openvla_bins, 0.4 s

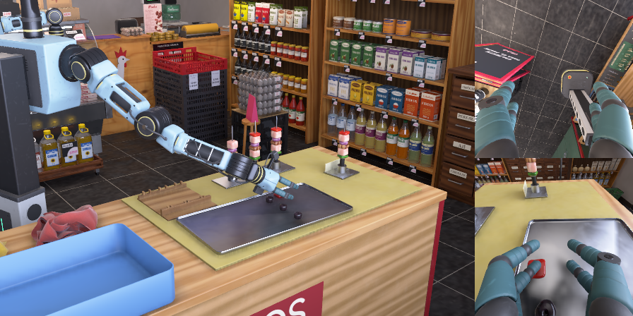R 160 99 1781, 71 34 62, 55 29 -78, 40, tips 19 -28 131, 19 28 131, -19 28 131, -19 -29 131. L -755 -379 2353, 0 94 34, 84 19 -52, 112, tips 19 66 131, 19 -66 131, -19 -66 131, -19 66 131. Base. Camera 751, 0 -94 -34

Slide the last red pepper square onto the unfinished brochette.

124 114 131 128 128 128 90 128 128 128 128 128 128 128 128 128 128 128 128 129 128 128 128 128 128 255 128 128 128 128 128 128 128 128 128 128 128 128 128 128 128
